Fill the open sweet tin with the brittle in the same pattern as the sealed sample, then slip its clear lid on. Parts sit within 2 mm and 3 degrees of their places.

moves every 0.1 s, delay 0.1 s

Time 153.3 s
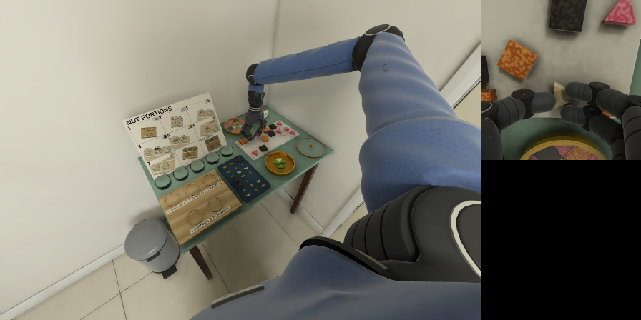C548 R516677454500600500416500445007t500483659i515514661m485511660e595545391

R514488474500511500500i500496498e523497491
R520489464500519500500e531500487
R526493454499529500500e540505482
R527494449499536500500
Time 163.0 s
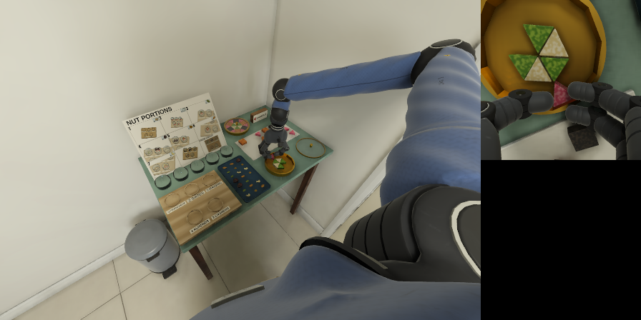C548 R540680420500600499400500491013t500481659i515517661m485517661e628550375

hold
Rm500500499
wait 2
R500494499t500493500i500507500m500507500
R499490500
R497489505
R495490513i500502500
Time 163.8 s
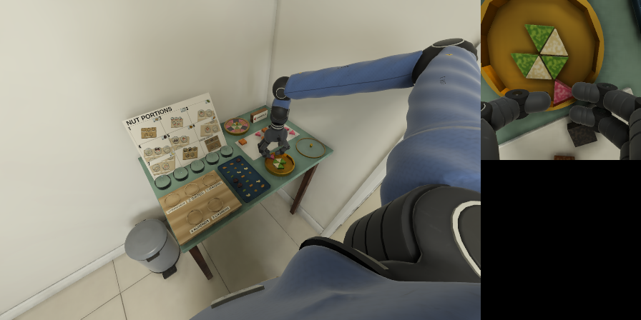C548 R540678420500600499400500491024t500476659i515523660m485522660e628549374

R491492524500498500500e483494511
R488493533500497500500
R486495540500496500500
R485496545501496500500
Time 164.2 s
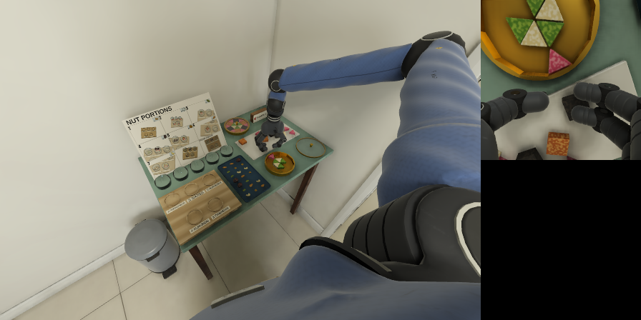C548 R535675434500600499401499487026t500475659i515524660m485524660e619546380

R484498547501495500500e464500520
R484499546501495500500e460498520
R484499544502495500500
R486501540502496499500
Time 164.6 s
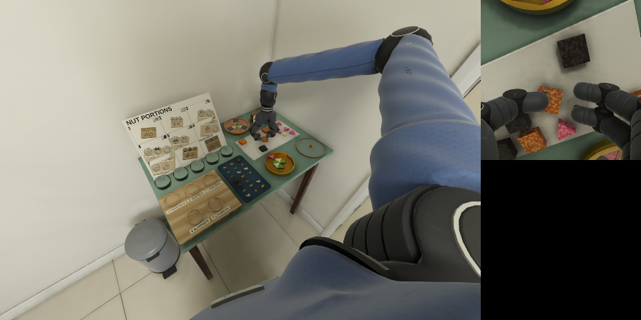C548 R529675452499600499402499481026t500475659i515524660m485524660e607545386

R489502533
R491503525
R495503515
R497503507
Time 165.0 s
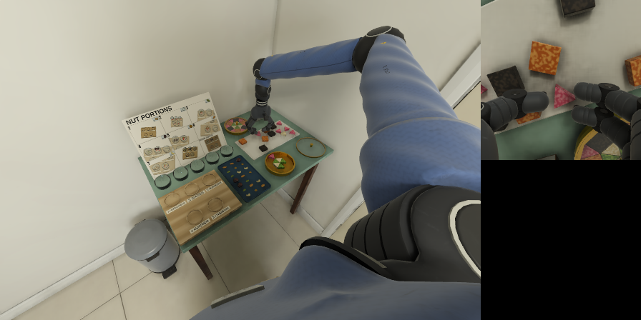C548 R525677465500600499403500478026t500475659i515524660m485524660e595547391

R499501502
hold
hold
hold
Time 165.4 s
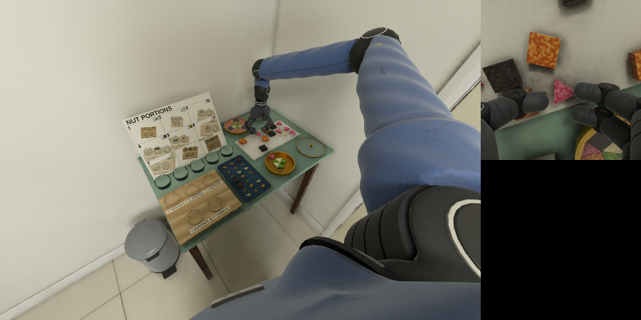C548 R524678466500600500402500478026t500475659i515524660m485524660e592548392

R500505498t500506500i500495500m500495500
R500510498
R500508498t500505500i500495500m500495500
Rt500503500i500494500m500495500
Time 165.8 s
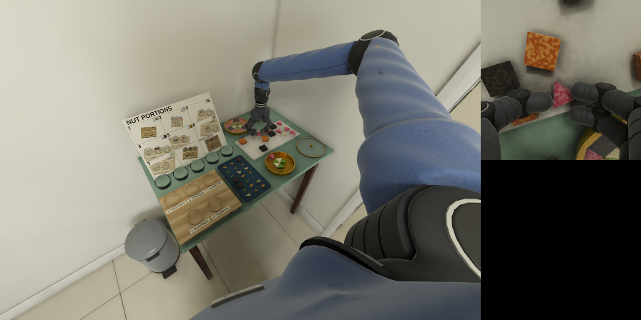C548 R524681466500600500402500478017t500480659i515519660m485519660e592549392

Rt500502500i500495500m500495500
Rt500503500i500494500m500495500
Rt500503500i500494500m500495500
Rt500504500i500494500m500495500
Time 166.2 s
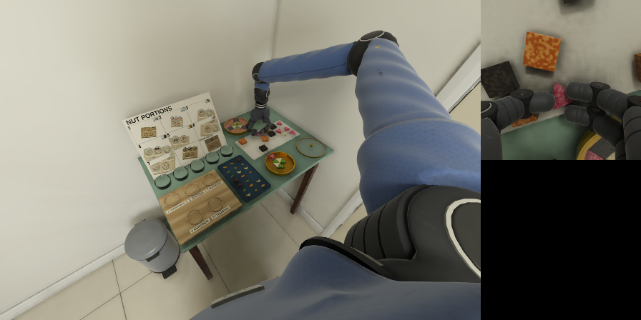C548 R524681466500600500402500478009t500482659i515514661m485514660e592549392

R500497499t500499500i500499500m500495500
R500495499i500500499m500494500
R500491499t500502499i500498499m500499499
R500487497t500505498i500496498m500499498
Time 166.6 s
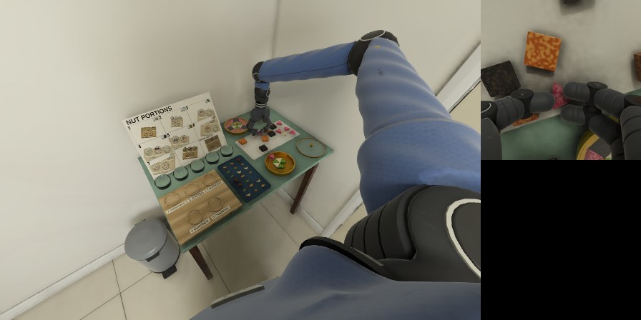C548 R524680466500600500402500478007t500482659i515512661m485510661e592549392

R503486492500499501500m500501499e505492498
R508486486500497500500t500504498m500499499e514493495
R516487477500490500500i500496498e525493490
R521491466500482500500e533496486
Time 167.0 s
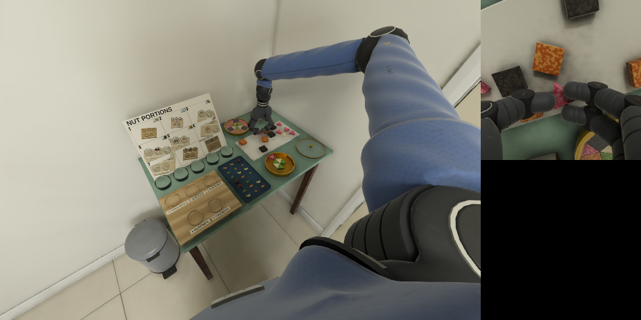C548 R527676463500600500403500475006t500483659i515512661m485512661e597546391

R527492459500473500500e539493482
R530494453499466500500e542494479
R531497452499462500500i500495498e542497477
R530499451499462500500e540498476
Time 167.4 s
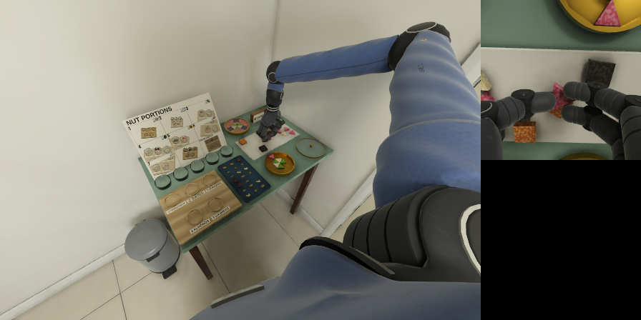C548 R538673446500600501422500437006t500483659i515512661m485512661e613543383

R528501454499467500500e537500476
R526502458499474500500
R521503466499484500500e527512481
R516503474499492500500e522516484
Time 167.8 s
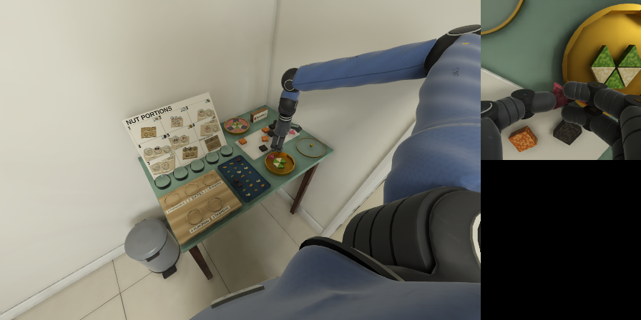C548 R551674427499600501458500409006t500483659i515512661m485512661e633544370

R511505483i500496498
R506505490
R501501495
R500499497
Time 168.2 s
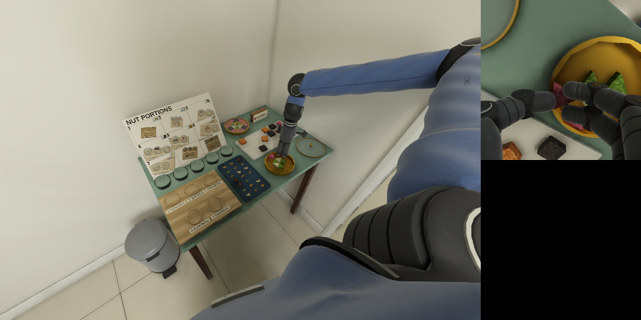C548 R554676422499600500460500408006t500483659i515512661m485512661e637546367

hold
hold
R499500499500501499500
R499501500501501499500t500503498m500499499
R499503500501501499500
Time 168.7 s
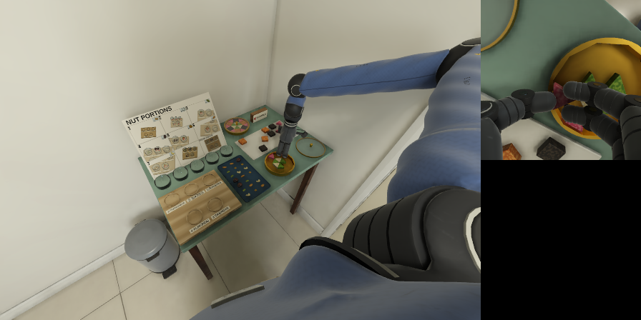C548 R554676422500600500460500409006t500483659i515512661m485512661e637547367

R500505499
R500505498i500497498
R500503498
hold
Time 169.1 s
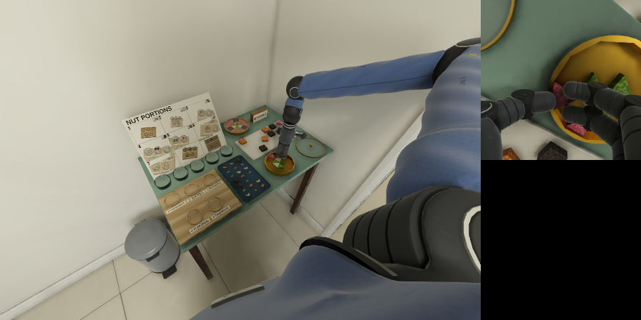C548 R554679422501600500459501409006t500483659i515512661m485512660e636547368

R500499499
Rm500499500
hold
Rt500502499i500498499
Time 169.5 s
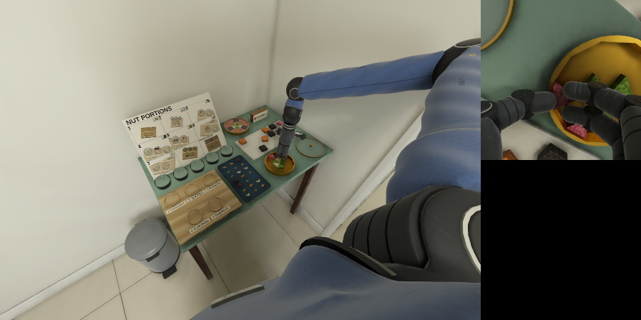C548 R554679422501600501459501409007t500483659i515512661m485512660e636547368

Rt500501500i500499500m500500499
Rt500499500i500501500m500501500
Rt500498500i500502500m500502500
Rt500496500i500504500m500504500
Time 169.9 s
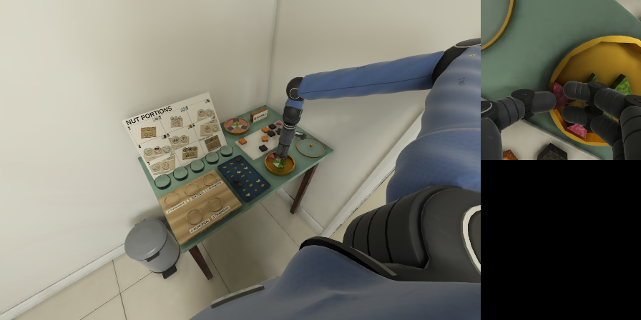C548 R554679422501600501459501409008t500482659i515513661m485513660e636547368

Rt500499500i500505500m500504500
Ri500504499
Ri500502499
Rt500501499
hold
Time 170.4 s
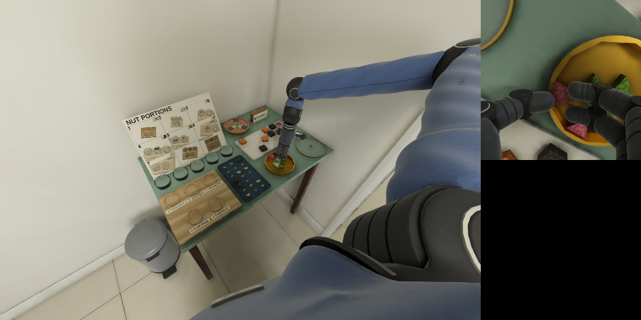C548 R554679422501600501459501409013t500481659i515517660m485517660e636547368

hold
R499494498t500496500i500504500m500504500
R500490500t500494500i500506500m500507500
R503489506500501500500
R506490514500503500500t500497500
R510492524500510500500
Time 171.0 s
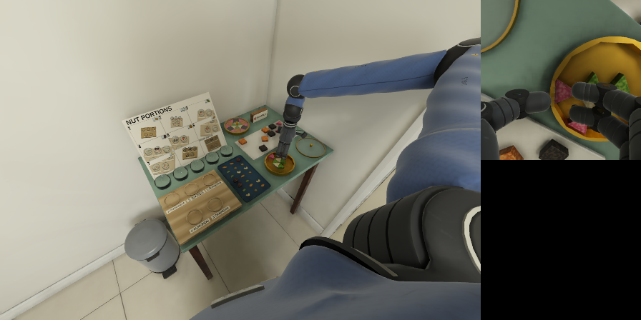C548 R555676424501600501458501409024t500476659i515522660m485523661e637547368

R515494534500518500500
R519496542500527500500e489499509
R521496547500533500500
R522497550501537500500
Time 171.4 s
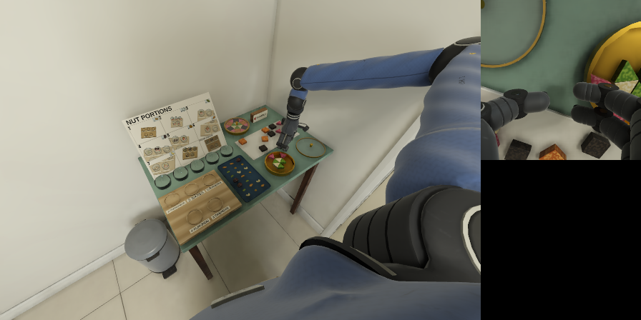C548 R561675437500600500437500422025t500475659i515523660m485523661e635547369

R523499549501537499500
R521500545501532499500
R518501542501525500500e479504515
R515503533502515499500
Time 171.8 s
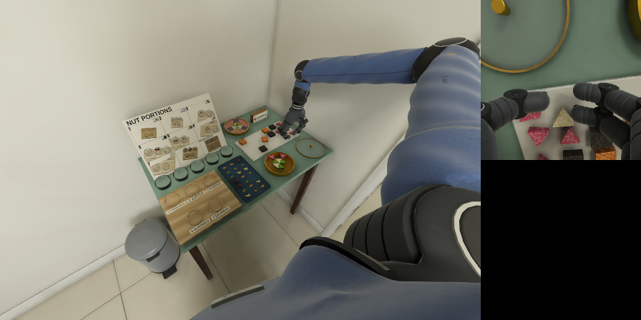C548 R570676458500600499407499463025t500475659i515523660m485523661e627549375

R512502526502507499500
R507503516501503499500
R504504508
R501502502
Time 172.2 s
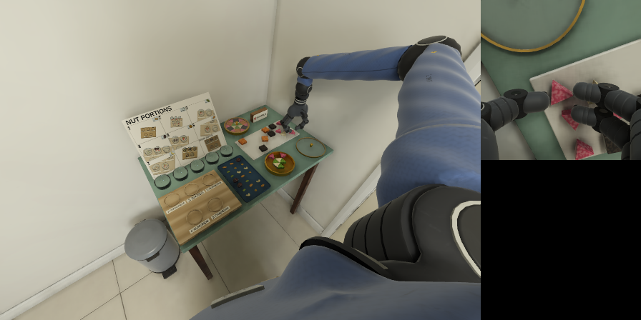C548 R575677469500600499403500478025t500475659i515523660m485523661e621549379

hold
hold
hold
hold
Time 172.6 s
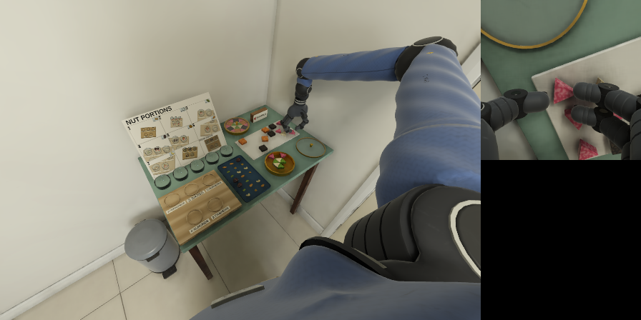C548 R576678470500600500403500478025t500475659i515523660m485523661e620550379

R500504498t500507500i500494500m500494500
R501509497
R501507497
R500500498t500503500i500494500m500494500
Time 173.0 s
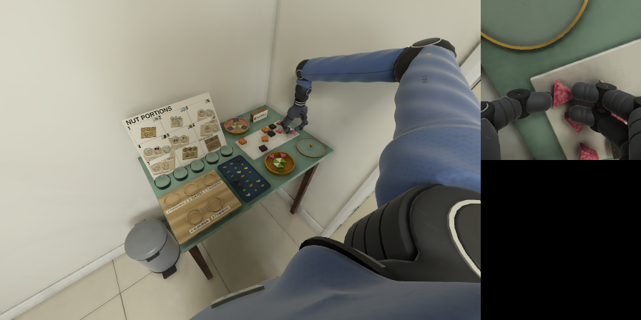C548 R576681470500600500403500478017t500480659i515519661m485520661e620551379

R499497498t500502500i500494500m500494500
Rt500502500i500494500m500494500
Rt500503500i500494500m500494500
Rt500499499i500499499m500494499
